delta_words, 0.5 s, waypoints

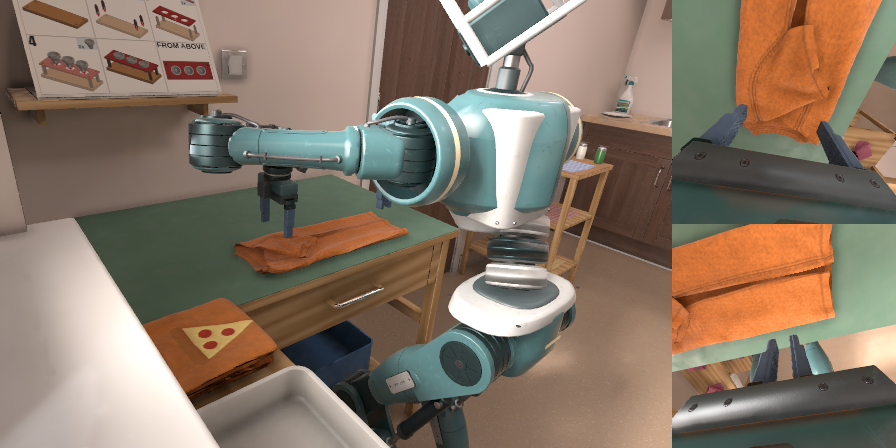R 158 403 1106, 0 100 0, 78 0 62, 17. L -117 432 985, -1 100 -1, 62 0 -79, 98. Base. Camera 516, 3 39 92, 100 -7 0

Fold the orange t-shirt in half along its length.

R right 24 down 22 away 16 open 26 L right 75 up 24 away 119 cw 32 close 55 B500500500
